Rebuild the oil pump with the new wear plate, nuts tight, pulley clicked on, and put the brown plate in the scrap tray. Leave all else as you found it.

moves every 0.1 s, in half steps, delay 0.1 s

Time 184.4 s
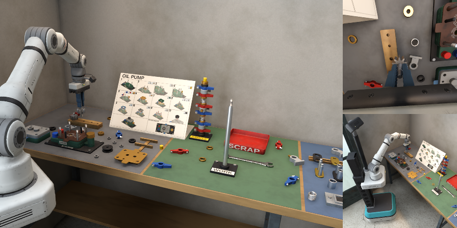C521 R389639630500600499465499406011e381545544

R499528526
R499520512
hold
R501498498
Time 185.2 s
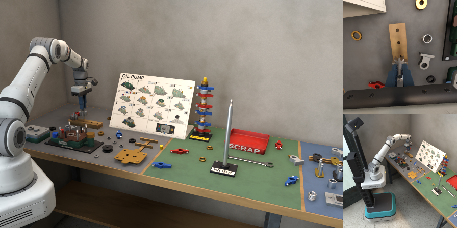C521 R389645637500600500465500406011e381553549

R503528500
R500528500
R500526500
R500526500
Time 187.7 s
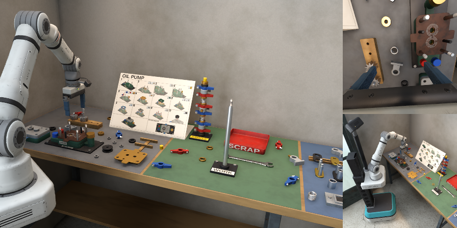C521 R387638605500600501465501406110e380527527

R495500406
R497502424
R497514449
R497524469
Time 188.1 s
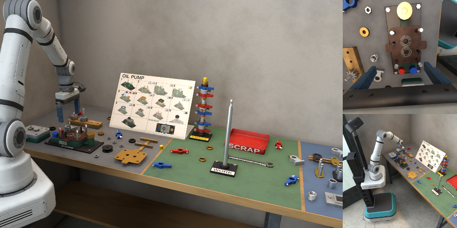C521 R386638586500600501465501406110e379518515

R499522487
hold
hold
hold
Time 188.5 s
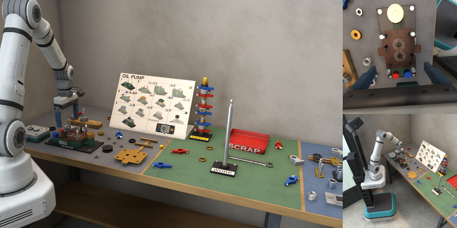C521 R386641582500600500465500406110e379517514

R500520500
R500542500
R500560500
R500562500
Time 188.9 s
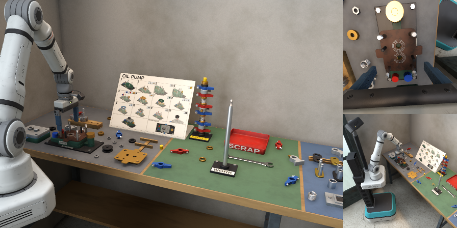C521 R386647582500600500465500406110e379519517

R500554500
R500540500
R500520500
hold
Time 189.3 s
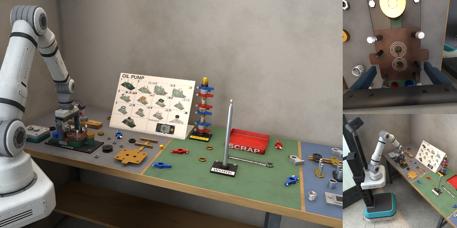C521 R386657581500600500465500406110e380524524

hold
R500500500500500500460
R500500500500500500460
R500500500500500500460
R500498500500500500460
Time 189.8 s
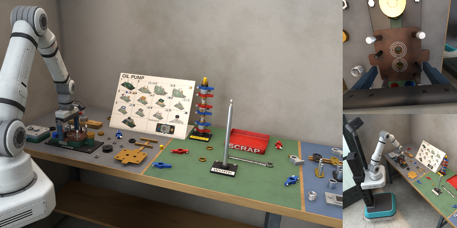C521 R386658582500600500465500406101e380524524

R500500500500500500490
R500500500500500500490
R500498500500500500490
R500488500
R500476500
R500468500
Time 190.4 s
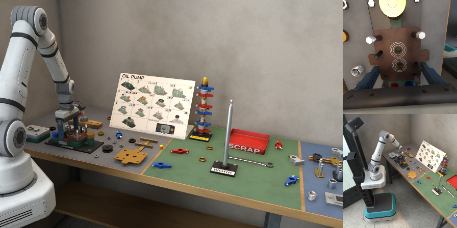C521 R386657582500600500465500406095e380524524

R500468500
R500468500
R500466500
R500464500
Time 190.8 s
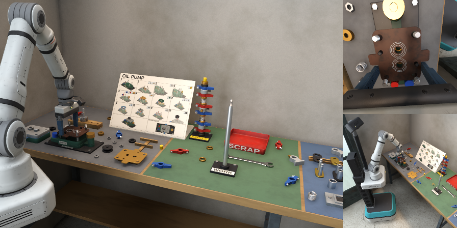C521 R386651582500600500465500406095e380521520

R500464500
R500462500
R501462498
R501474498
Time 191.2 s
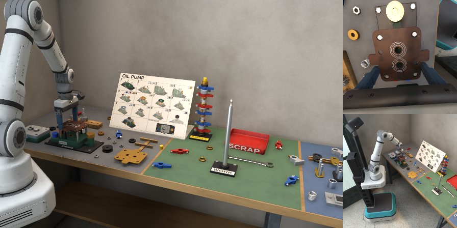C521 R386644582500600500465500406095e379518516

hold
hold
R504480501
R513462499
